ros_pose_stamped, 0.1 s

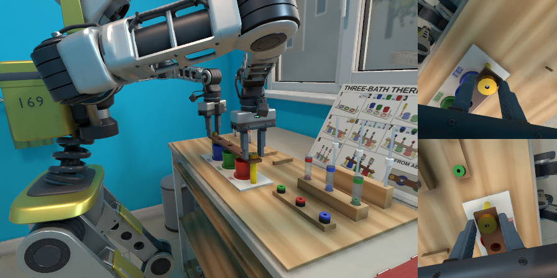R 427 -92 106, 0 -1 -100, -100 -4 0, 37. L 403 196 105, 0 0 -100, 85 52 0, 36. Base. Camera 144 -662 325, 26 93 -26, 96 -28 -5
right_pose: {position: {x: 0.4265, y: -0.0920, z: 0.1060}, orientation: {x: 0.721, y: -0.693, z: 0.001, w: 0.003}}
right_gripper: {position: 0.0366}
left_pose: {position: {x: 0.4026, y: 0.1965, z: 0.1048}, orientation: {x: -0.489, y: -0.872, z: 0.001, w: 0.002}}
left_gripper: {position: 0.0363}
base: {forward: 0.0000, left: 0.0000, turn_left: 0.000}

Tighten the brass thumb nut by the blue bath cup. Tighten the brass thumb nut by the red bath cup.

right_pose: {position: {x: 0.4264, y: -0.0920, z: 0.1058}, orientation: {x: 0.869, y: -0.494, z: 0.002, w: 0.003}}
left_pose: {position: {x: 0.4028, y: 0.1963, z: 0.1049}, orientation: {x: -0.280, y: -0.960, z: 0.002, w: 0.001}}
base: {forward: -0.0002, left: 0.0001, turn_left: 0.000}
